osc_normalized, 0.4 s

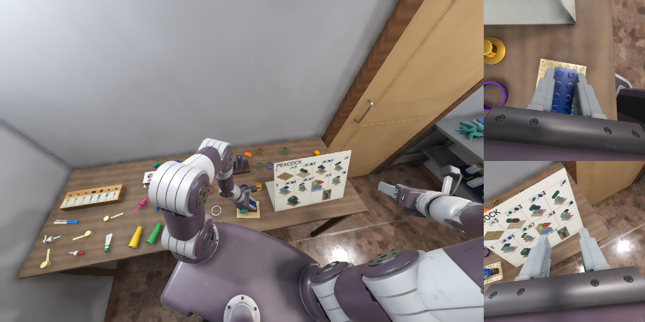R 411 -358 418, 70 12 -70, 18 -98 0, 43. L 333 82 79, 19 -52 -84, -95 -33 -1, 30. Base. Camera 11 25 901, 56 20 -80, 34 -94 0

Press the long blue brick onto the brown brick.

[0.000, -0.002, -0.001, 0.000, 0.000, 0.000, 0.08, 0.010, -0.028, -0.112, 0.000, 0.000, -0.007, 1.00, 0.000, 0.000, 0.000]
